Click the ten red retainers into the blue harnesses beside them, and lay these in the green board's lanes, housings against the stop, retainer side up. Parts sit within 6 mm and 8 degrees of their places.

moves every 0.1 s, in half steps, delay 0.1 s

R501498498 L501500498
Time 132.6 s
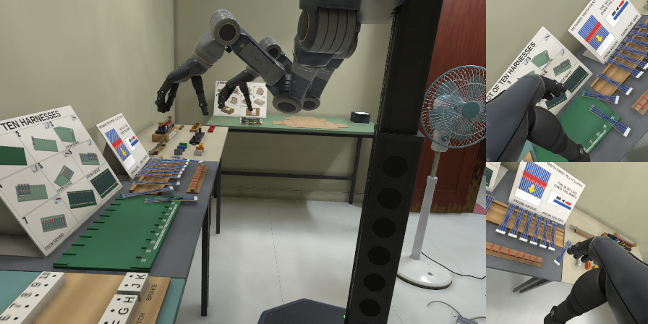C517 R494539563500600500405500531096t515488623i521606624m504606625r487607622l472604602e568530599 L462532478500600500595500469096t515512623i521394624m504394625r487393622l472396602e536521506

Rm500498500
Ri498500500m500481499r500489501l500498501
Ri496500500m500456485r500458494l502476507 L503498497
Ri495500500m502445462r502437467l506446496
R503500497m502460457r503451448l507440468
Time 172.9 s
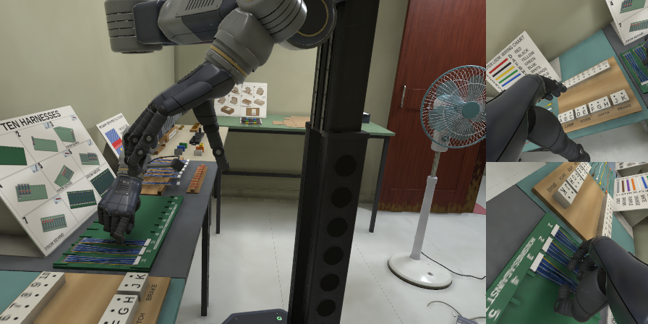C517 R436597422487599500499500400015t517525606i517567608m506544569r490541561l478540555e450530524 L480534362500600500598500520096t515512623i521394624m504394625r487393622l472396602e451486412

R501478566m500500505r500499503e504490563
R501490589501500498500m500500503r500500502l500500502e517494581
R500496601499498496500m500500502r500500502l500500502e526492590
R499498605r500500502e529486591
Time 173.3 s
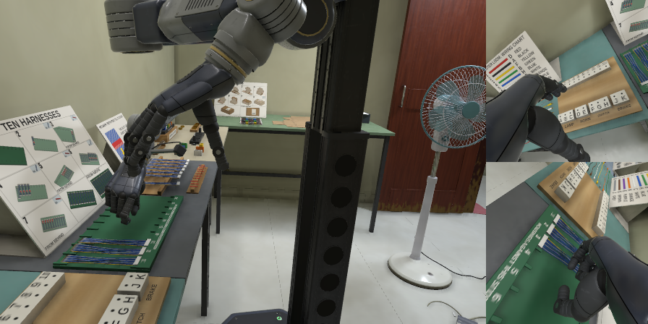C517 R435594440489599499499499400015t517525606i517568608m506543574r490540565l478539559e453528541 L480534362500600500598500520096t515512623i521394624m504394625r487393622l472396602e451486412

R499500605e530480587
R501500606503500497500
R499500605
R499500605501500496500
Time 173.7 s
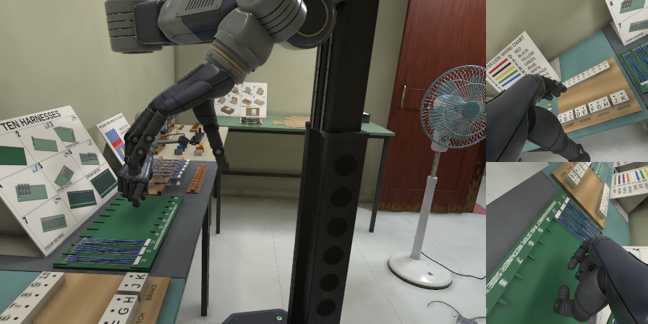C517 R434594463490600500499500400015t517525606i517568608m506543574r490540566l479539560e460523560 L480534363500600500598500520096t515512623i521394624m504394625r487393622l472396602e451486412

R499500605
R498500607501498498500
R499500605501498498500e549468555
R499500605501500496500
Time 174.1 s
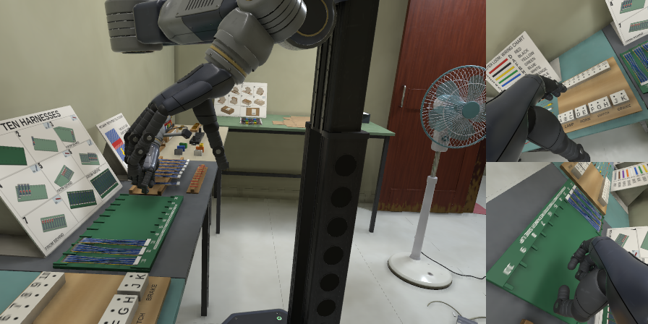C517 R433594486492600499500499400015t517525606i517568608m506543574r490540566l479539560e472516575 L480534363500600500598500520096t515512623i521394624m504394625r487393622l472396602e451486412

R499500605501500496500
R499500603
R497500603501498498500e551486524
R499500605501498496500e542484520
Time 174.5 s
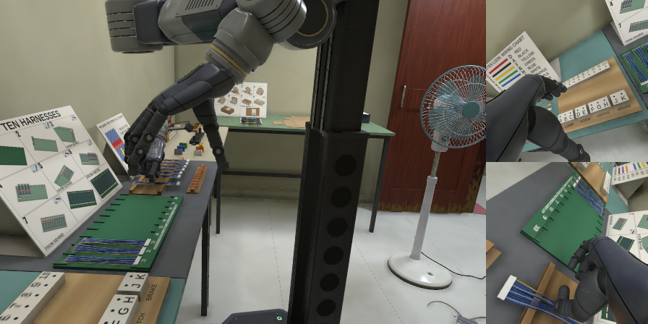C517 R432594509494600499500499400015t517525606i517568608m506543574r490540566l479539560e485513582 L480534363500600500598500520096t515512623i521394624m504394625r487393622l472396602e451486412

R499500605e539486517
R497500603501500498500
R497498603501500498500
R499498603501500496500e519490507
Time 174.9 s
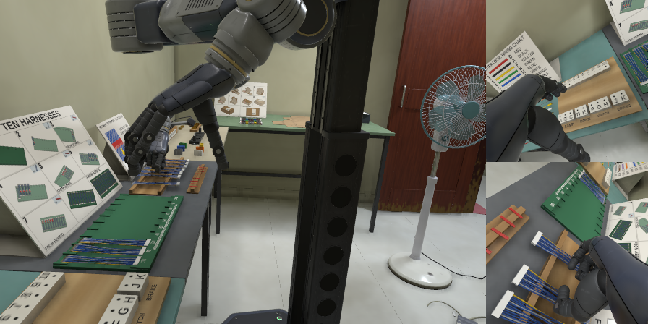C517 R431594532495600499501499400015t517525606i517568608m506543574r490540566l479539560e494511586 L480534363500600500598500520096t515512623i521394624m504394625r487393622l472396602e451486412

R501500604e509488506
R499500603e503490505
R499500603502498499500e495492503
R499498603503498497500e487494501
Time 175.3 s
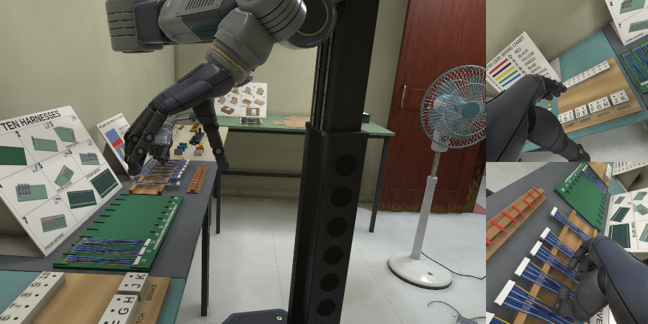C517 R430594555497600500501500400015t517525606i517568608m506543574r490540566l479539560e496509587 L480534363500600500598500520096t515512623i521394624m504394625r487393622l472396602e451486413

R500498601e479496501
R499502597501500498500e471496499
R499504589501500498500e464498495
R500514562501500498500
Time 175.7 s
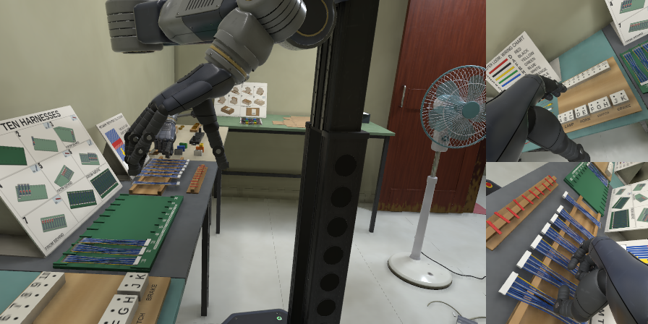C517 R429595577499600499502499400015t517525606i517568608m506543574r490540566l479539560e490508586 L480534363500600500598500520096t515512623i521394624m504394625r487393622l472396602e451486412

R501522533501500498500
R501516511
R501504502502500499500
hold
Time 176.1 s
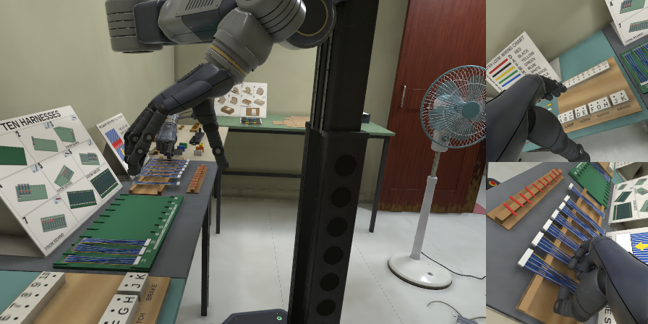C517 R429598581500600499502499400015t517525606i517568608m506543574r490540566l479539560e486510584 L480534363500600500598500520096t515512623i521394624m504394625r487393622l472396602e451486412

hold
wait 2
R503498497
hold
hold
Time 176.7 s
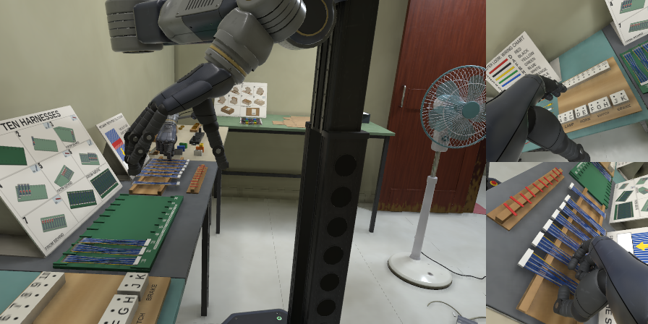C517 R429598581500600500502500400015t517525606i517568608m506543574r490540566l479539560e487510584 L480534363500600500598500520096t515512623i521394624m504394625r487393622l472396602e451486412

R501498498
hold
hold
R502506499
R502514499
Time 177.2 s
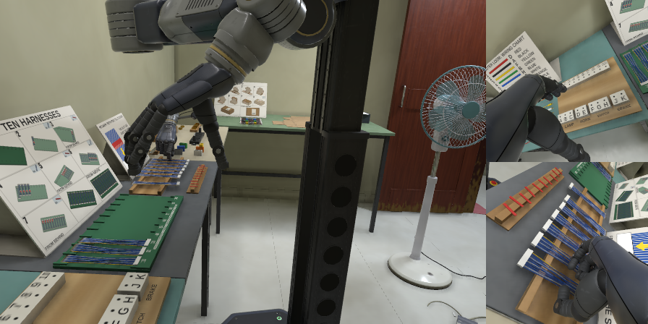C517 R429599581500600500501500400015t517525606i517568608m506543574r490540566l479539560e486511584 L480534363500600500598500520096t515512623i521394624m504394625r487393622l472396602e451486412

R503516497
R502512499
R502506499
hold
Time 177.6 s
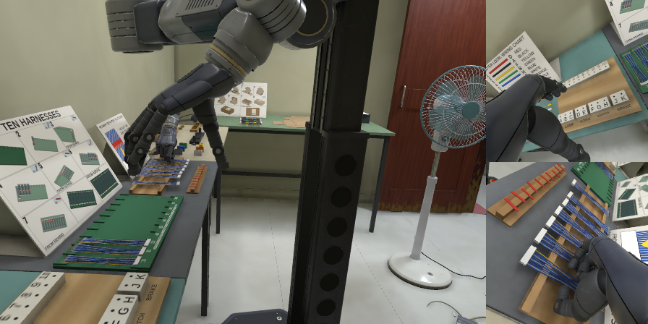C517 R429602581500600500502500400015t517525606i517568608m506543574r490540566l479539560e485512583 L480534363500600500598500520096t515512623i521394624m504394625r487393622l472396602e451486412

hold
hold
Rt501505500i501494500
hold
hold
